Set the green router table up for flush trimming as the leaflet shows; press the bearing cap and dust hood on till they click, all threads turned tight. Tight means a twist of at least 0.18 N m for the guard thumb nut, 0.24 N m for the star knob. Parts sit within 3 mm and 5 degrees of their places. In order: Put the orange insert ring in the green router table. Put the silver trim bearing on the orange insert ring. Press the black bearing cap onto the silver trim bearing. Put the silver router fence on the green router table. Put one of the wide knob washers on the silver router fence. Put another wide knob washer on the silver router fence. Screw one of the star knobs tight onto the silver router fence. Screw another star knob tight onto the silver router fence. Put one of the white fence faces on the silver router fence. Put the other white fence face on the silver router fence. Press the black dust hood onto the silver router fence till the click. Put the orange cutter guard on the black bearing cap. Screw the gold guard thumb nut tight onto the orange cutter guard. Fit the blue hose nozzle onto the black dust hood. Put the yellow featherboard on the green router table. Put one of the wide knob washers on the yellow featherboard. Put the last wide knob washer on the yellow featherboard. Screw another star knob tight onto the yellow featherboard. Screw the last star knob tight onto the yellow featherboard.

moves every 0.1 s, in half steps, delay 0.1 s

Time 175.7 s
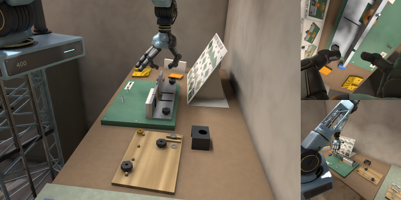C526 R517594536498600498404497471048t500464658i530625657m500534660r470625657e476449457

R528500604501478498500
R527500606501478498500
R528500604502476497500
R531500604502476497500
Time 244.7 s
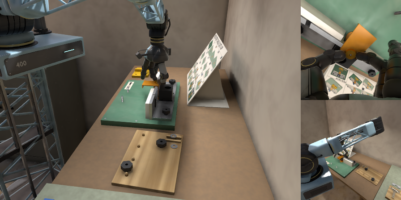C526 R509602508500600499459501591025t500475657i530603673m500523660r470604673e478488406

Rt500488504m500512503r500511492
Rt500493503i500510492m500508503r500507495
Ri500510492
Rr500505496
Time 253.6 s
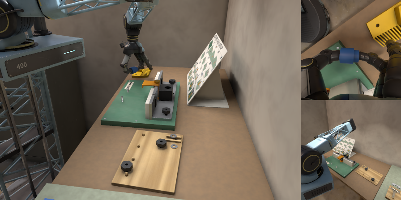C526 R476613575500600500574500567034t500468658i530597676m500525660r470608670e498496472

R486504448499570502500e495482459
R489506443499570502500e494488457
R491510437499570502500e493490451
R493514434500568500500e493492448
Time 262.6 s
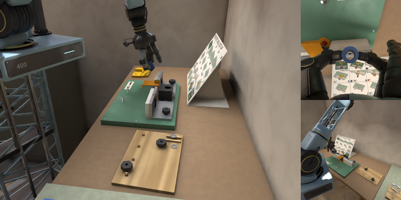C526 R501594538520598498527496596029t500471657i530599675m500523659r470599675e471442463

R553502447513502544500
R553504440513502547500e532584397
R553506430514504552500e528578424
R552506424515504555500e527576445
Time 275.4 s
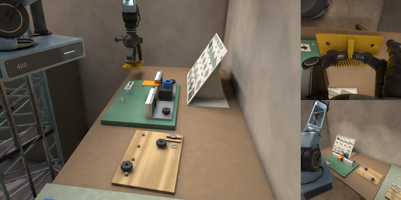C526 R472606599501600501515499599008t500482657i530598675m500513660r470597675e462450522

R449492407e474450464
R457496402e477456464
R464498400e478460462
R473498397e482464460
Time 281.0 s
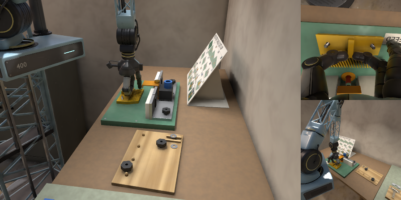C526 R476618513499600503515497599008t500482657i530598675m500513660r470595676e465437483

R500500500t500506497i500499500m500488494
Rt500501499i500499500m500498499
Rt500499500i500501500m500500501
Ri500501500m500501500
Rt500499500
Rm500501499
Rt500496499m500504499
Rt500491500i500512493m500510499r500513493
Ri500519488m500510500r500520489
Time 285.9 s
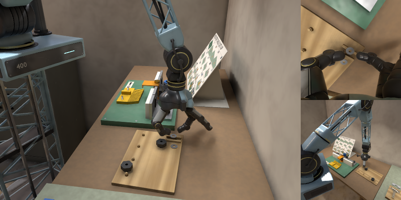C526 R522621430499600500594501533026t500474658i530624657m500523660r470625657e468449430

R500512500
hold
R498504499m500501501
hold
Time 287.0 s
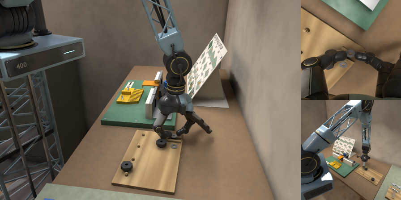C526 R522624430500600500594500533017t500479658i530624657m500519659r470625657e470451431

Rm500496500
Rt500499500m500499500r500499501
Rt500501499i500495504m500496498r500495504
Ri500493506r500493506
Rt500502499i500492506m500495498r500492506
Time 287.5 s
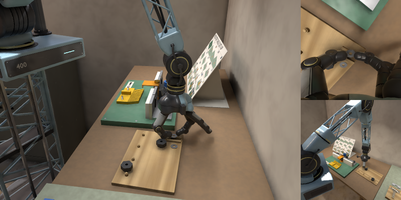C526 R522624430500600500594500533015t500479657i530624658m500517659r470624658e470451431

Ri500492506r500492506
Ri500492506r500492506
R498500499i500492505r500492505
R498496499i500492505r500492505
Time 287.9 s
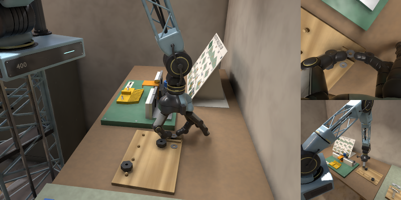C526 R522624430500600500594500533015t500479657i530614665m500517659r470614665e470451431

R498488499i500492505r500492505
R500478500
R499464502i500494503r500495503
R496448505501498498500i500495503r500495503
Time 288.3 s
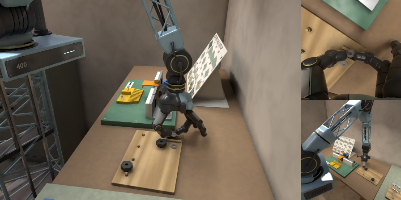C526 R521622430500600500594500533015t500479657i530605671m500517659r470605671e469449431

R489426515501488498500
R481410526500478500500
R470412545499462502500
R456424562499448502500
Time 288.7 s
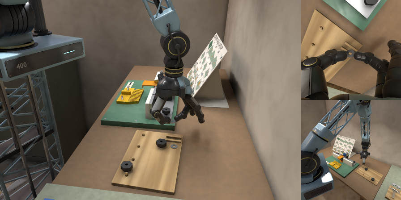C526 R519607433501600500591499541015t500479657i530600674m500517659r470600674e459438432

R445444576502438501500
R440462583502430501500
R440478587500426503500
R439490589499426502500
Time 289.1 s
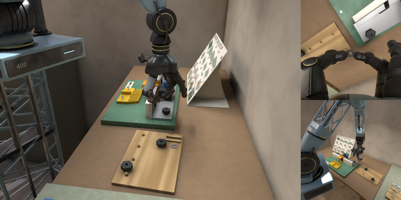C526 R509594448501600500566499576015t500479657i530600674m500517659r470600674e447427436

R437496590500426500500
R437500590502426501500
R437500588502426501500
R439502589502426501500
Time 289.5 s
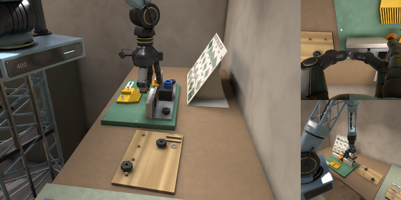C526 R495593467501600500516500599015t500479657i530600674m500517659r470600674e444422442

R439506589502428501500
R438512586500428503500e516504526
R438524586502428501500e529512535
R440536583502430501500e542520548
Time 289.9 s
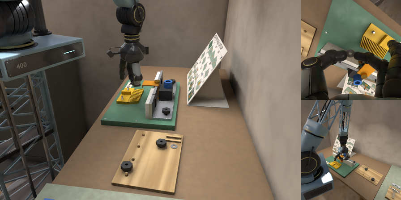C526 R482594485500600500462500593015t500479657i530600674m500517659r470600674e445421448

R451552571502444501500e560536540
R464564553500458500500e571552531
R475566534502472501500
R486562517502484501500
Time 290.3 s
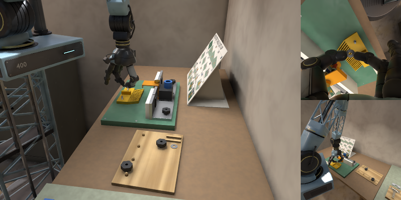C526 R471604500500600500427500569015t500479657i530600674m500517659r470600674e456428458

R494542508
R499518502
R500502497
hold
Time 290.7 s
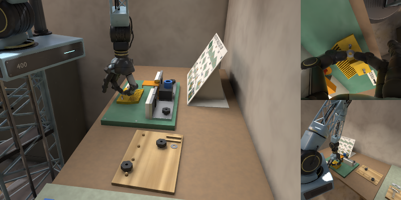C526 R469614503499600500422499563015t500479657i530600674m500517659r470600674e464435464

hold
hold
hold
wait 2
R497500498
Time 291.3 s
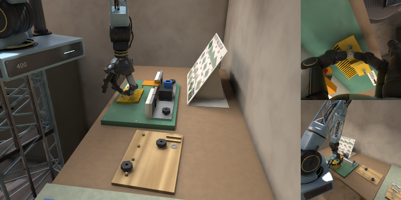C526 R469614502499600500423499563015t500479657i530600674m500517659r470600674e464435464

R495500494
R495500494
R495502494
R495504494
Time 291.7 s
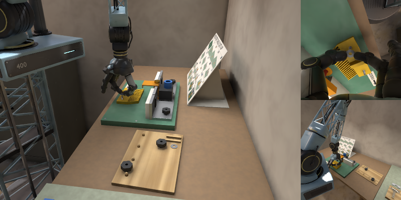C526 R469614501499600500423499563015t500479657i530600674m500517659r470600674e464435464

R495504494
R496506495
R498510496
R500512500
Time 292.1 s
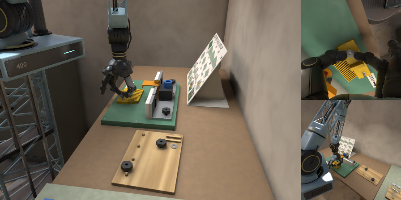C526 R468615500499600500423499563015t500479657i530600674m500517659r470600674e464435465

R500510500
R500510500
R500510500
R500510500
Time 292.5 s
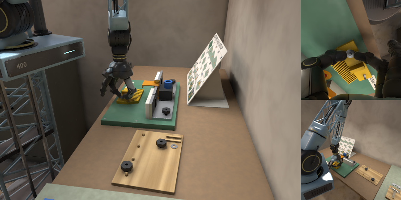C526 R468617500499600500423499563015t500479658i530600674m500517659r470600674e466437466

R501508498
hold
R500502500
hold
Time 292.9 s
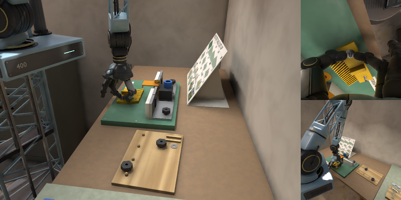C526 R468619500499600500423499563015t500479658i530600674m500517659r470600674e468439466

hold
Rt500502499m500497499
Rt500501500m500499500
Rt500499500m500501500
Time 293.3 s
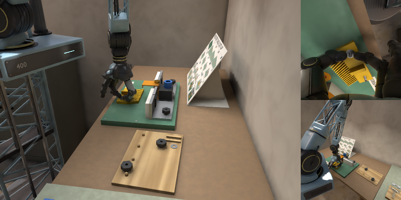C526 R468619500499600500423499563015t500479658i530600674m500517660r470600674e468439466

hold
Rt500498500m500502500
Rt500496500i500509495m500504500r500509495
Rt500496500i500516490m500506500r500515490
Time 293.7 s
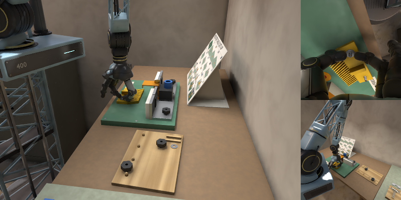C526 R468619500499600500423499563017t500478658i530600674m500518660r470600674e468439466

Ri500516490r500516490
Ri500512492r500512492
Ri500508494r500508494
Ri500506495r500506495
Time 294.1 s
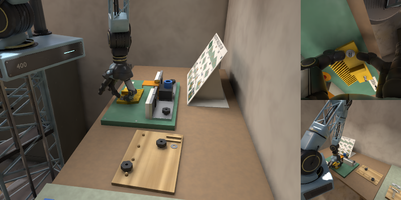C526 R468619500499600500423499563026t500474657i530618663m500523660r470618663e468439466

R498496499i500505496r500505496
R498488499i500504496r500504496
R500470497r500503498
R501452491500506500500
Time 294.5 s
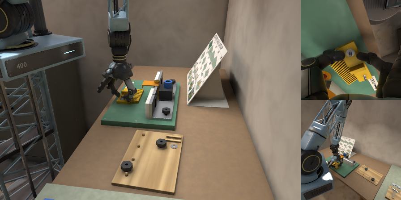C526 R468617500499600500423499563026t500474658i530623658m500524660r470623658e467438466

R505436476500520500500
R506430460500534500500
R512438442500550500500i500501500
R517452428500564500500
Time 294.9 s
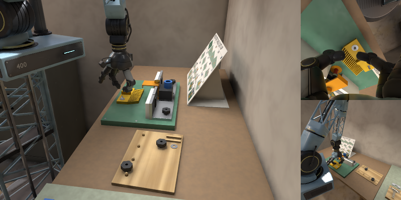C526 R469604494500600500435500576026t500474658i530624657m500524660r470625657e455427459

R523466420500574500500
R526478420500576500500
R527486421500574500500
R529492422499572502500
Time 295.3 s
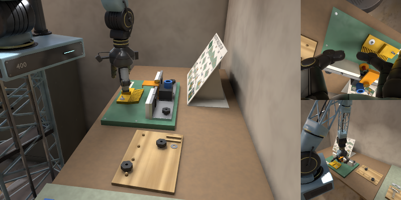C526 R474597478500600501483499599027t500474658i530625657m500524660r470625657e444420448

R530496423499574502500
R534498426500574500500
R536498430498574499500
R539498429498572499500
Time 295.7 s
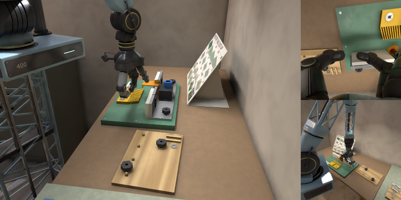C526 R481596462500600501537499593027t500474658i530625657m500524660r470625657e440420441

R540500430500572500500
R543500430500574500500
R546500432499574502500
R548500436497572500500
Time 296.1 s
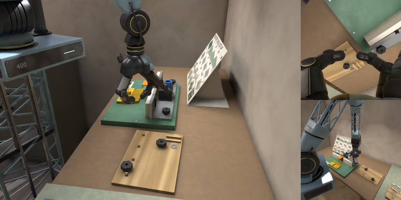C526 R490596447500600501580500559027t500474658i530625657m500524660r470625657e441422437

R550502437498572499500e518516488
R552504439498574499500
R556508439500574500500
R558514443500572500500
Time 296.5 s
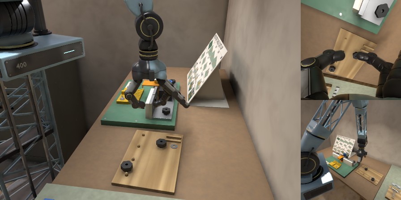C526 R501597434499600500600500508026t500474658i530625657m500524660r470625657e445425434

R561524443498572499500
R561534443498572499500
R561552450498566499500
R553572457498558499500
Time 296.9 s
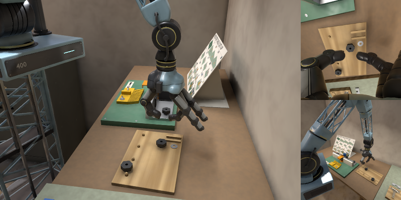C526 R514603422499600500590501456026t500474658i530625657m500524660r470625657e454433433

R535576471498540499500
R518564486498520499500
R506540495498506499500
R500520500
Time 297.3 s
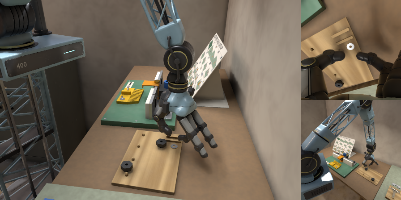C526 R521617417498600500576501435026t500474658i530625657m500524660r470625657e466446432

R502506501500500497500
hold
hold
R497512500
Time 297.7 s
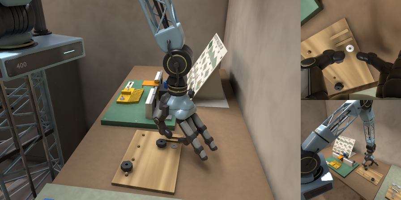C526 R521619417500600500575500434026t500474658i530625657m500524660r470625657e468447431

R497524500
R499530502
R502528501
R500522500
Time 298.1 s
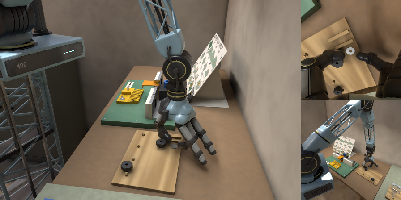C526 R521623417499600500576501435026t500474658i530625657m500524660r470625657e470450431

R498516499
Rt500500501
R500506500498500499500
hold
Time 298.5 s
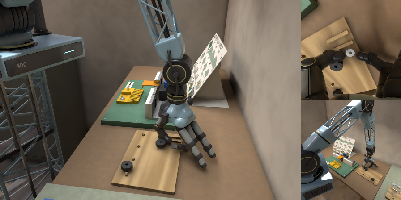C526 R521625417499600501576501435026t500475657i530625657m500524660r470625657e471452430

hold
Rt500501501m500499500
Rt500504501m500496500
R499502502
Rt500504501m500496501
Rt500504500m500496500
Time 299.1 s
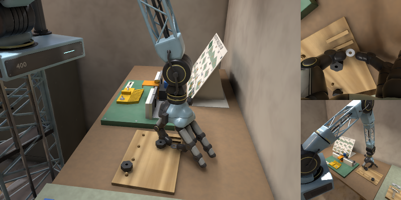C526 R521625417499600500576501435020t500477658i530625657m500520660r470625657e471452430

R502500501m500495500
Rt500503500m500495500
Rt500500499m500498499
Rt500502498i500497503m500496497r500497503
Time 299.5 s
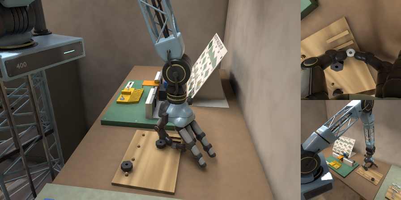C526 R521625417500600500576500435016t500479658i530625657m500518661r470625657e471452430

Ri500493506m500496497r500493506
Rt500504498i500493506m500495497r500492506
Rt500504499i500492506m500495498r500492506
Ri500492506r500492506
